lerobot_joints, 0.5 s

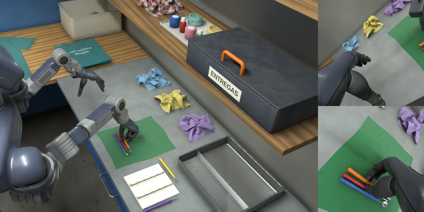R joints -60 67 52 35 -56 -74 32, 507 203 21, -31 -1 -95, 95 4 -31, 5, tips 15 38 125, 24 58 125, 6 57 126, -10 43 56, -22 41 51. L joints 87 53 -56 102 58 -88 -6, 434 448 153, 0 0 -100, -100 0 0, 96, tips 15 12 123, 21 -106 124, 4 -106 125, -13 -107 122, -28 -104 102. Torso joints 550. Base. Camera 99 -885 1126, 37 69 -62, 89 -44 4
{"right_j1.pos": -59.8, "right_j2.pos": 66.5, "right_j3.pos": 51.8, "right_j4.pos": 35.2, "right_j5.pos": -55.6, "right_j6.pos": -73.5, "right_j7.pos": 31.8, "right_grip.pos": 5, "right_thumb_x.pos": 15.2, "right_thumb_y.pos": 37.8, "right_thumb_z.pos": 124.6, "right_index_x.pos": 23.7, "right_index_y.pos": 58.5, "right_index_z.pos": 125.3, "right_middle_x.pos": 5.7, "right_middle_y.pos": 57.4, "right_middle_z.pos": 125.8, "right_ring_x.pos": -10.0, "right_ring_y.pos": 43.3, "right_ring_z.pos": 55.7, "right_little_x.pos": -21.7, "right_little_y.pos": 41.5, "right_little_z.pos": 51.0, "left_j1.pos": 86.6, "left_j2.pos": 53.5, "left_j3.pos": -55.9, "left_j4.pos": 102.0, "left_j5.pos": 58.4, "left_j6.pos": -87.6, "left_j7.pos": -6.4, "left_grip.pos": 100, "left_thumb_x.pos": 15.0, "left_thumb_y.pos": 12.0, "left_thumb_z.pos": 123.1, "left_index_x.pos": 21.1, "left_index_y.pos": -105.7, "left_index_z.pos": 124.2, "left_middle_x.pos": 4.0, "left_middle_y.pos": -106.2, "left_middle_z.pos": 125.3, "left_ring_x.pos": -12.5, "left_ring_y.pos": -106.9, "left_ring_z.pos": 121.5, "left_little_x.pos": -28.1, "left_little_y.pos": -104.4, "left_little_z.pos": 102.2, "t1.pos": 550.5, "forward.pos": 0.0, "left.pos": 0.0, "turn_left.pos": 0.0}

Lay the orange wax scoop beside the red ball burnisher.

{"right_j1.pos": -59.8, "right_j2.pos": 66.5, "right_j3.pos": 51.8, "right_j4.pos": 35.2, "right_j5.pos": -55.6, "right_j6.pos": -73.5, "right_j7.pos": 31.8, "right_grip.pos": 18, "right_thumb_x.pos": 15.5, "right_thumb_y.pos": 29.9, "right_thumb_z.pos": 124.8, "right_index_x.pos": 23.7, "right_index_y.pos": 65.2, "right_index_z.pos": 125.4, "right_middle_x.pos": 5.7, "right_middle_y.pos": 63.3, "right_middle_z.pos": 126.0, "right_ring_x.pos": -10.0, "right_ring_y.pos": 42.3, "right_ring_z.pos": 57.7, "right_little_x.pos": -21.0, "right_little_y.pos": 40.7, "right_little_z.pos": 51.9, "left_j1.pos": 86.6, "left_j2.pos": 53.5, "left_j3.pos": -55.9, "left_j4.pos": 102.0, "left_j5.pos": 58.4, "left_j6.pos": -87.6, "left_j7.pos": -6.4, "left_grip.pos": 100, "left_thumb_x.pos": 15.0, "left_thumb_y.pos": 12.0, "left_thumb_z.pos": 123.1, "left_index_x.pos": 21.1, "left_index_y.pos": -105.7, "left_index_z.pos": 124.2, "left_middle_x.pos": 4.0, "left_middle_y.pos": -106.2, "left_middle_z.pos": 125.3, "left_ring_x.pos": -12.5, "left_ring_y.pos": -106.9, "left_ring_z.pos": 121.5, "left_little_x.pos": -28.1, "left_little_y.pos": -104.4, "left_little_z.pos": 102.2, "t1.pos": 550.5, "forward.pos": 0.0, "left.pos": 0.0, "turn_left.pos": 0.0}
